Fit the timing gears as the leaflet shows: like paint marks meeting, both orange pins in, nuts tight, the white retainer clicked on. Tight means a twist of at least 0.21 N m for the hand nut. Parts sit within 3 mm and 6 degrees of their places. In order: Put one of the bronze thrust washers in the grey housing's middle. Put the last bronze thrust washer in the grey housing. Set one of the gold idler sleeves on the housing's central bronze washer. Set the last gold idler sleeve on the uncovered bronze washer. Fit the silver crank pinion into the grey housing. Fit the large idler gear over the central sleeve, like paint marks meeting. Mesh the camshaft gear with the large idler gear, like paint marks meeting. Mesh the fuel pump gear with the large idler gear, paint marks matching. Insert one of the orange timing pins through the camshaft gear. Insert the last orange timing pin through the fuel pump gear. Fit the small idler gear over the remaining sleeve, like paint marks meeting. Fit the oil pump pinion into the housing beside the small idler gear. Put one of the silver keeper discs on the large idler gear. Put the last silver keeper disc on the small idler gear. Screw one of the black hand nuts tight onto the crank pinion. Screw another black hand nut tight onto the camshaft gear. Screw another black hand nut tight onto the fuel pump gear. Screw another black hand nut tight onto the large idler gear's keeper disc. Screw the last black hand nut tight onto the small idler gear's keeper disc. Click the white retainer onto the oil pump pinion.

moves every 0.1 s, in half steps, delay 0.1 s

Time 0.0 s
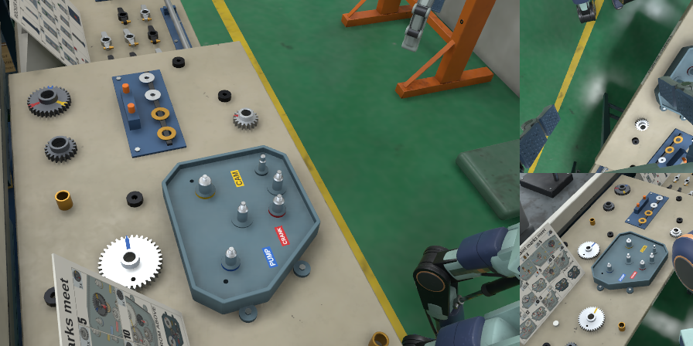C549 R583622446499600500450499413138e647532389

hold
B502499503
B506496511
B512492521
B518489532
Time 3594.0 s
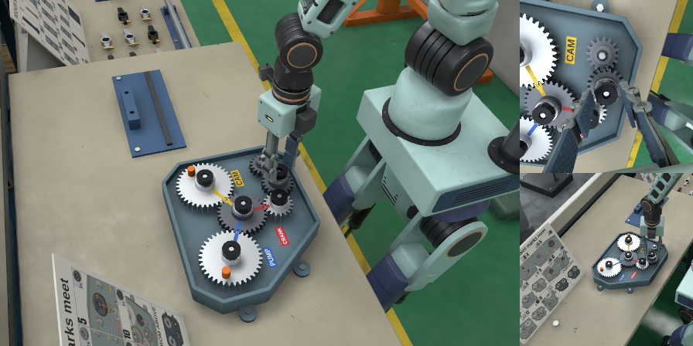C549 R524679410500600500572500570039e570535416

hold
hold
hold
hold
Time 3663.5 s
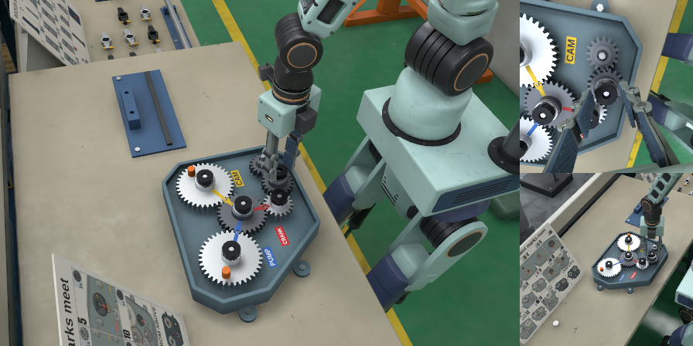C549 R524679410500600500572500570040e570535416

hold
hold
hold
hold
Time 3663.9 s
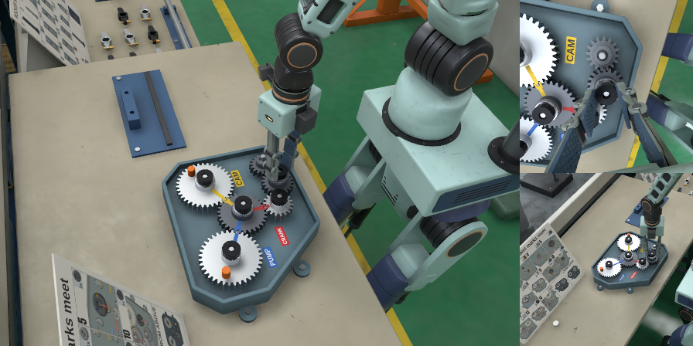C549 R524679410500600500572500570032e570535416

hold
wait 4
R500500500500500500514
R500500500500500500509
hold
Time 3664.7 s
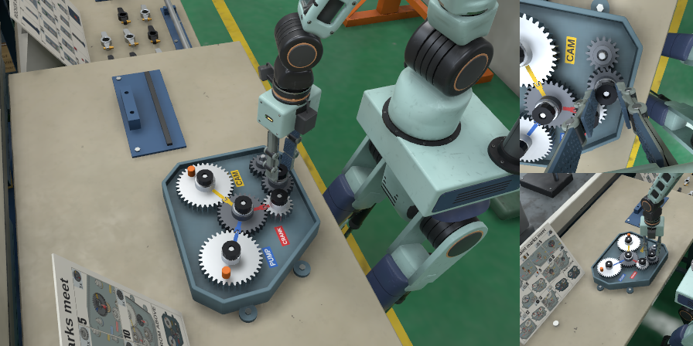C549 R524679410500600500572500570034e570535416

hold
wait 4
R500500500500500500478
hold
hold
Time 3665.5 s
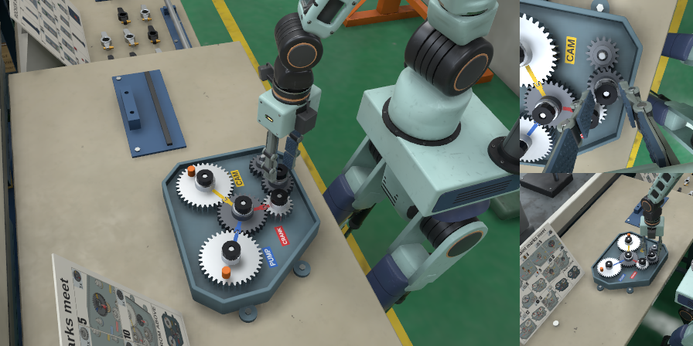C549 R524679410500600500572500570040e570535416

hold
hold
hold
hold
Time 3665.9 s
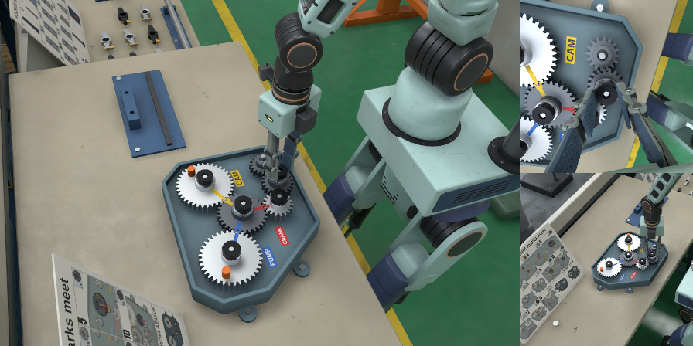C549 R524679410500600500572500570031e570535416

hold
hold
hold
hold
R500500500500500500514
R500500500500500500509
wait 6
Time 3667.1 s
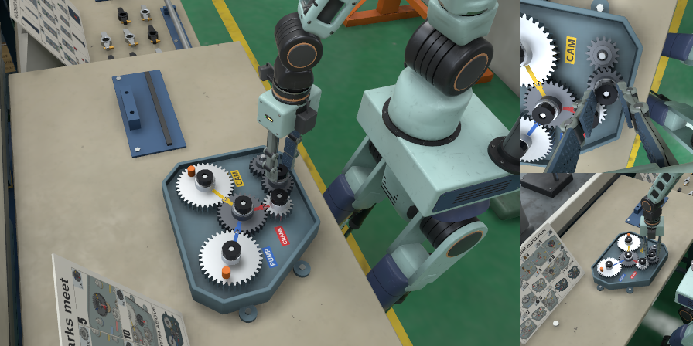C549 R524679410500600500572500570039e570535416

hold
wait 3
R500500500500500500478
hold
hold
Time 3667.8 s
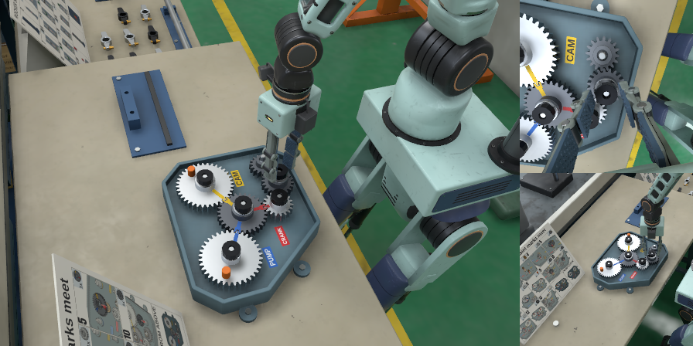C549 R524679410500600500572500570037e570535416

hold
hold
hold
hold
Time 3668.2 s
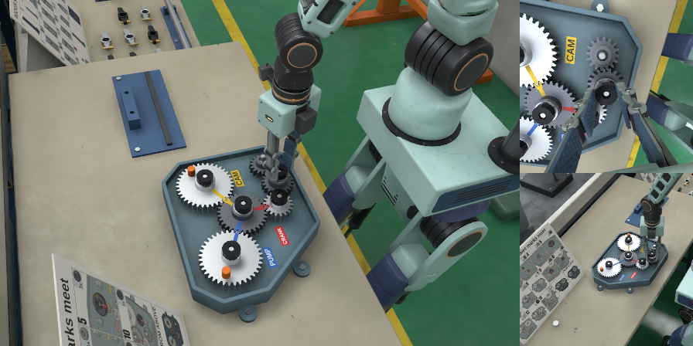C549 R524679410500600500572500570031e570535416

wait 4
R500500500500500500515
R500500500500500500509
hold
hold
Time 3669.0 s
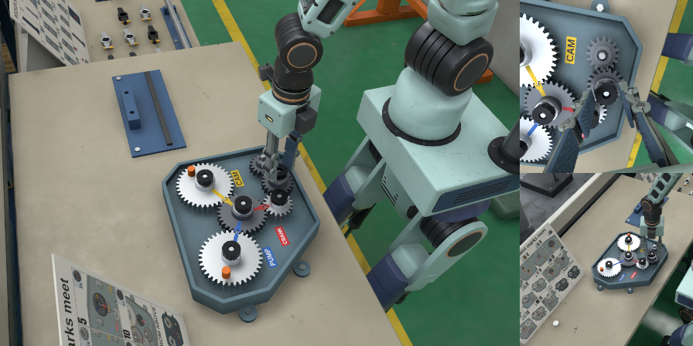C549 R524679410500600500572500570041e570535416

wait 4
R500500500500500500478
hold
hold
hold
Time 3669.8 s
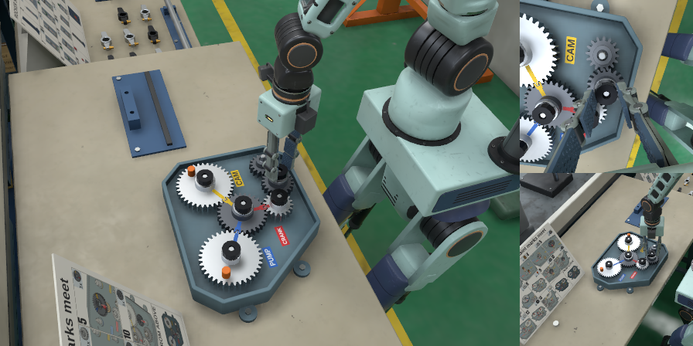C549 R524679410500600500572500570032e570535416

hold
hold
hold
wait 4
R500500500500500500514
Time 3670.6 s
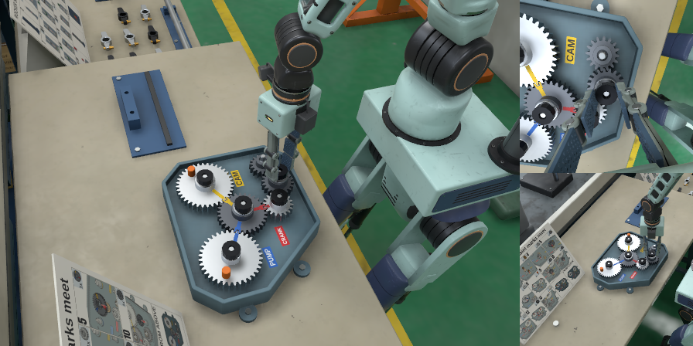C549 R524679410500600500572500570031e570535416

R500500500500500500509
hold
hold
hold
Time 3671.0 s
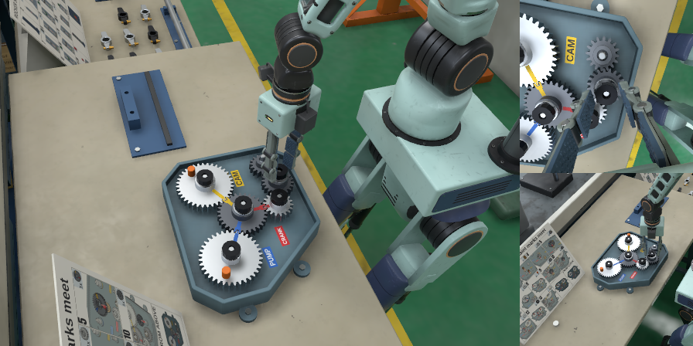C549 R524679410500600500572500570040e570535416

hold
hold
hold
R500500500500500500478
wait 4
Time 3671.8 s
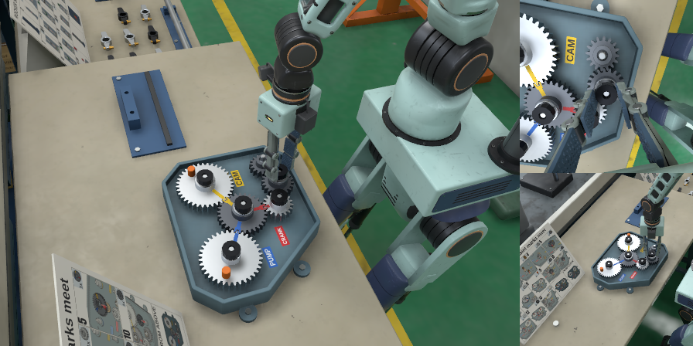C549 R524679410500600500572500570032e570535416

hold
hold
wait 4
R500500500500500500515
R500500500500500500509
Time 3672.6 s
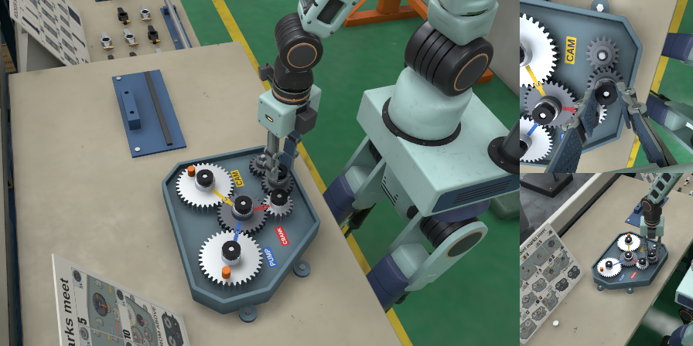C549 R524679410500600500572500570031e570535416

hold
hold
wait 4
R500500500500500500478
hold
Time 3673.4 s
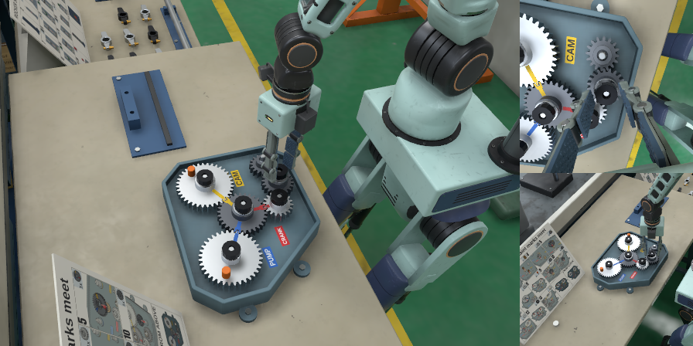C549 R524679410500600500572500570040e570535416

hold
hold
hold
hold
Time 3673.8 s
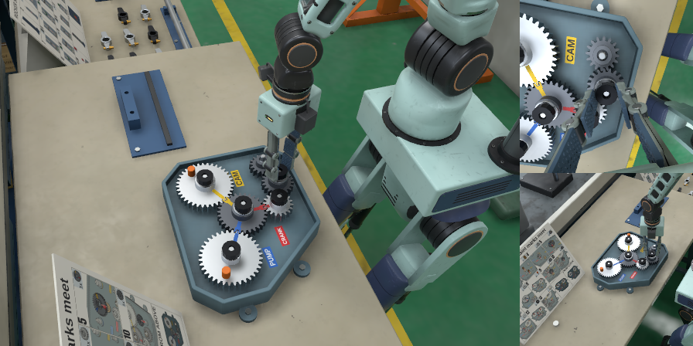C549 R524679410500600500572500570032e570535416

hold
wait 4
R500500500500500500515
R500500500500500500509
hold
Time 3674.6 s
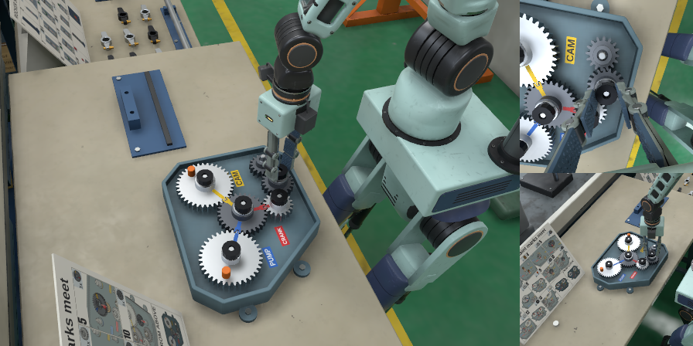C549 R524679410500600500572500570035e570535416

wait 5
R500500500500500500478
hold
hold
hold
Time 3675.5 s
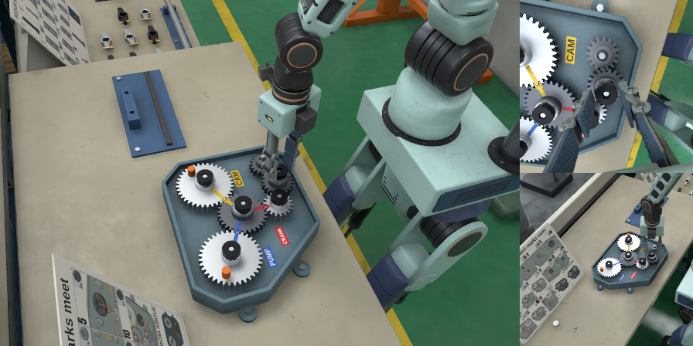C549 R524679410500600500572500570034e570535416

hold
hold
hold
hold
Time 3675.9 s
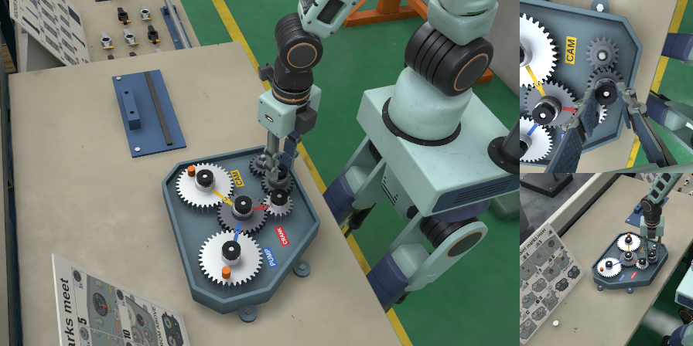C549 R524679410500600500572500570031e570535416

hold
hold
hold
R500500500500500500514
R500500500500500500509
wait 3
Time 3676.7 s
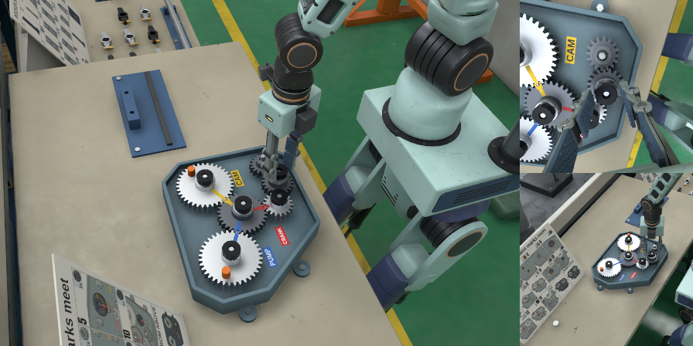C549 R524679410500600500572500570040e570535416

hold
hold
hold
R500500500500500500478
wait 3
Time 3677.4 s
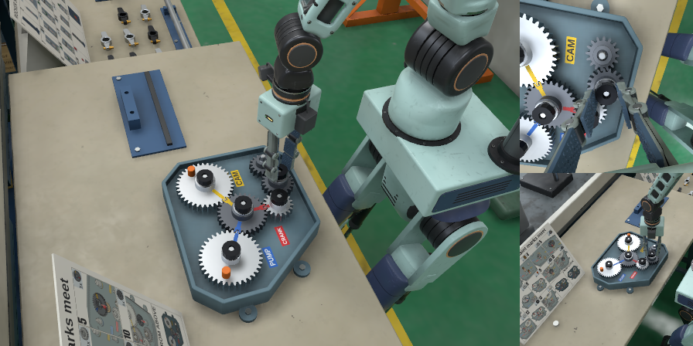C549 R524679410500600500572500570032e570535416

hold
hold
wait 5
R500500500500500500515
R500500500500500500509
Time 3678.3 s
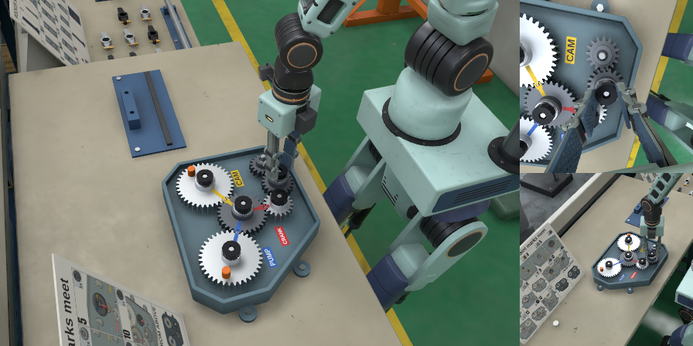C549 R524679410500600500572500570031e570535416

hold
hold
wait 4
R500500500500500500478
hold
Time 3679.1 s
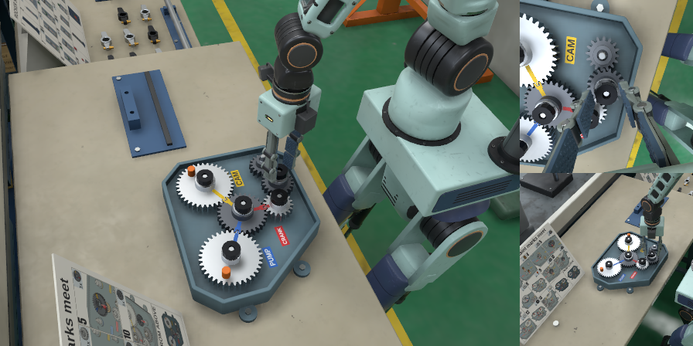C549 R524679410500600500572500570040e570535416

hold
hold
hold
hold
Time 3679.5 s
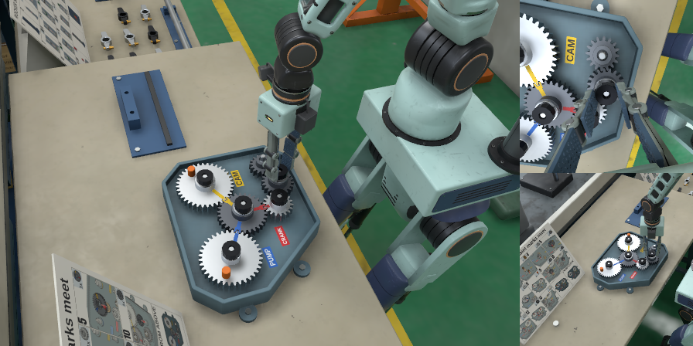C549 R524679410500600500572500570032e570535416

hold
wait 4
R500500500500500500514
R500500500500500500509
hold
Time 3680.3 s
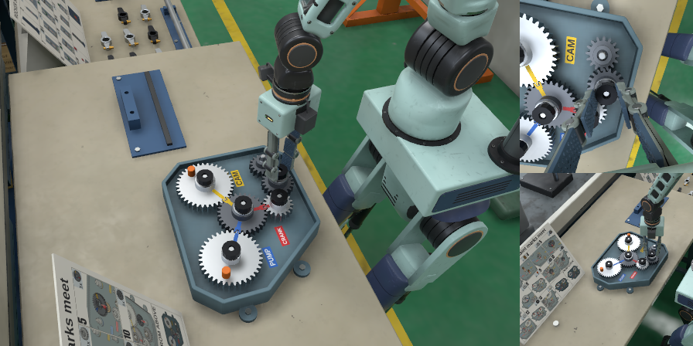C549 R524679410500600500572500570035e570535416

hold
hold
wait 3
R500500500500500500478
hold
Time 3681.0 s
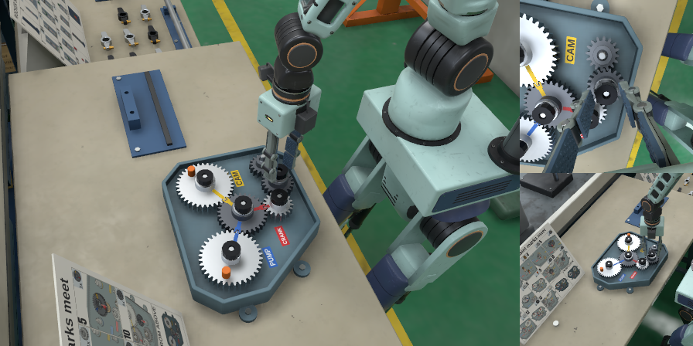C549 R524679410500600500572500570040e570535416

hold
hold
hold
hold
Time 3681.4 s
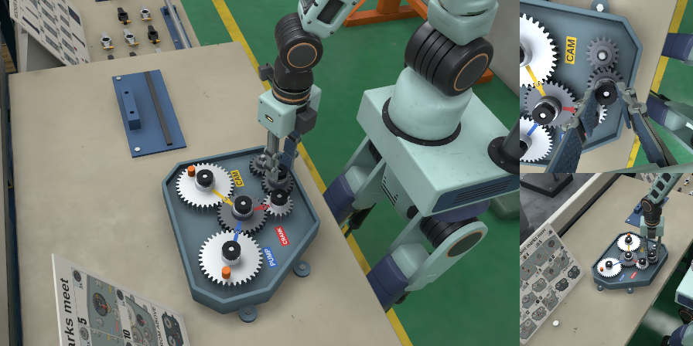C549 R524679410500600500572500570031e570535416

hold
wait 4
R500500500500500500515
R500500500500500500509
hold
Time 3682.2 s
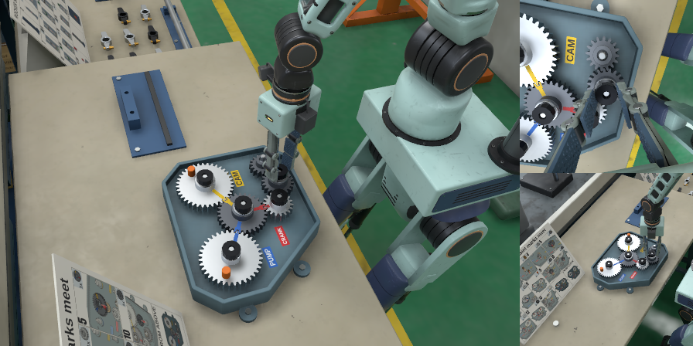C549 R524679410500600500572500570037e570535416

hold
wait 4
R500500500500500500478
hold
hold
